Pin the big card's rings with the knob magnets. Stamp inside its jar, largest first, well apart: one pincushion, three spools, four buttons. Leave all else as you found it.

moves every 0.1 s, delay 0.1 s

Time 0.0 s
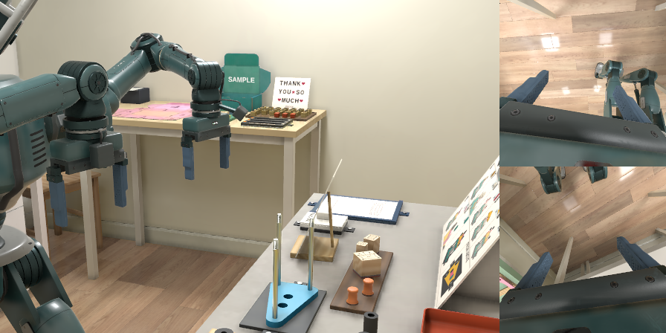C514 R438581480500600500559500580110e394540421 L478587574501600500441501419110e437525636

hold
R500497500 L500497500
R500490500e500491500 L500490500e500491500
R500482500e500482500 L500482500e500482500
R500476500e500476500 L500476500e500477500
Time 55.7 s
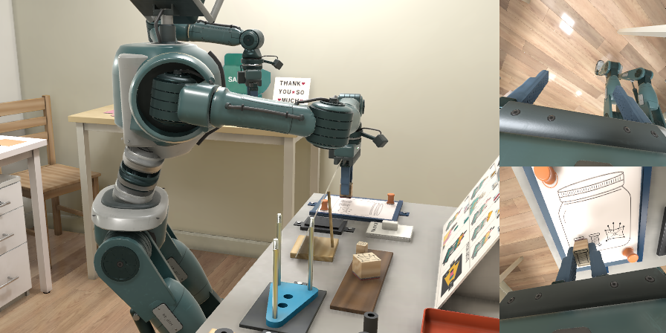C514 R562609606500600500467500406021e541553535 L501574707500600501510501400110e429512726

R480493455
R478499449
R477500447
R477501447
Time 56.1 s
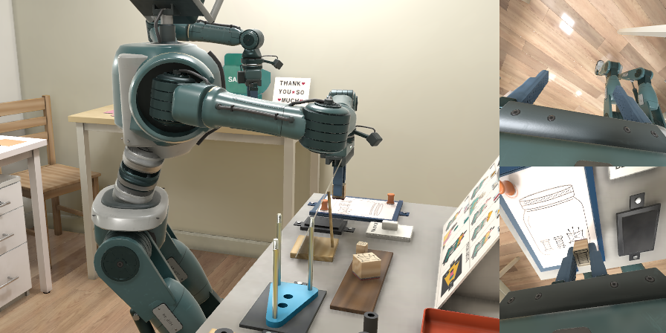C514 R554606587501600500467500406021e537551517 L501574707500600501510501400110e429512726

R478502449
R482506458
R486511469
R492514483
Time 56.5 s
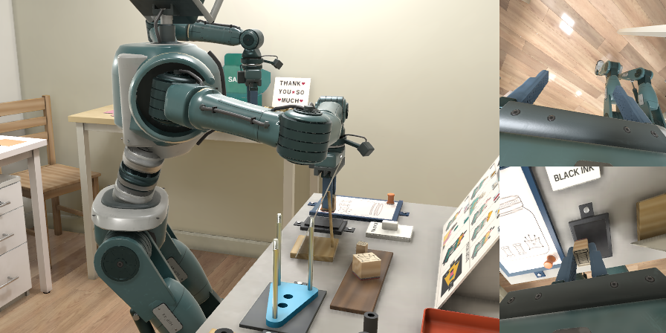C514 R546607568500600500467500406021e526551498 L501574707500600501510501400110e429512726

R498513494
R500510500
R501507500
R500505500
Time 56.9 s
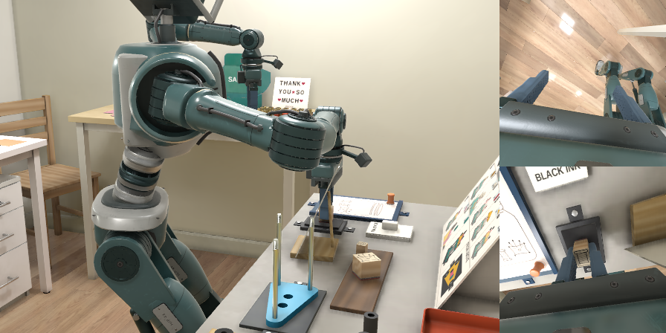C514 R544612565500600500467500406021e523553494 L501574707501600501510501400110e429512726

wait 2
R500501500
R501496500
R504488503e504492503
R509482508e509488509
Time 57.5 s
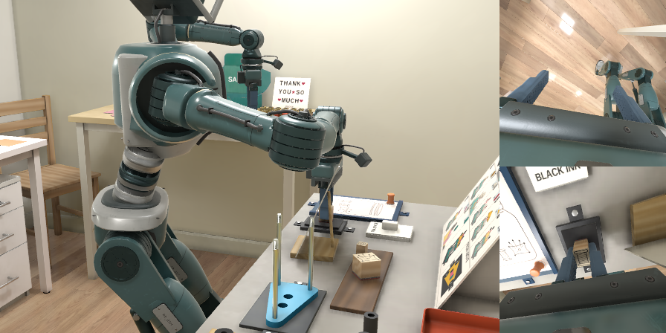C514 R545611565500600500467500406021e523551494 L501574707500600501510501400110e429513726

R520487519
R532494529
R539499534
R540500535
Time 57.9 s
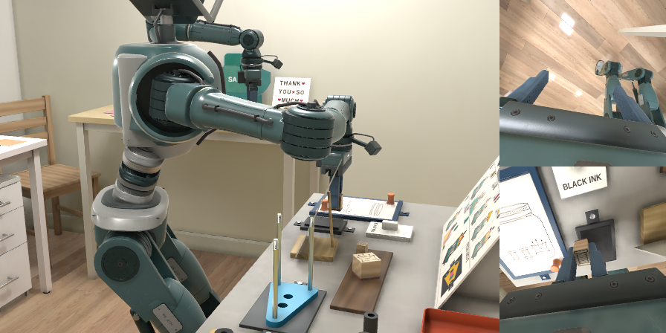C514 R552606572499600500467499406021e529550502 L501574707500600501510501400110e429512726

R535506531
R529512525
R517516515
R507516506
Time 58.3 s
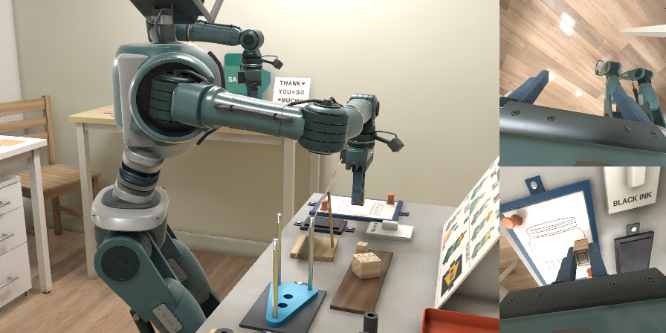C514 R567609585499600499467499406021e537551517 L501574707500600501510501400110e429512726

R501513501
R500509499
R500504500
R500503500
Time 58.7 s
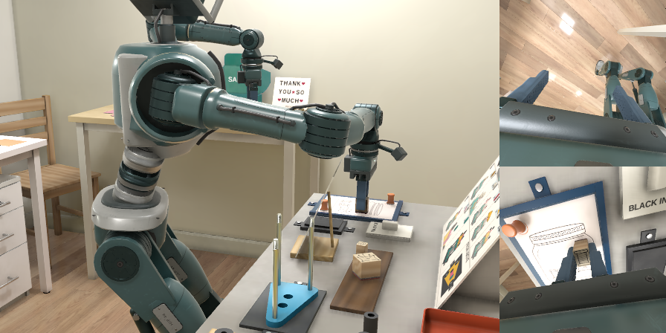C514 R569614587500600500467500406021e537554519 L501574707500600501510501400110e429512726

hold
hold
R500498500
R500491499
R500477496500498500500
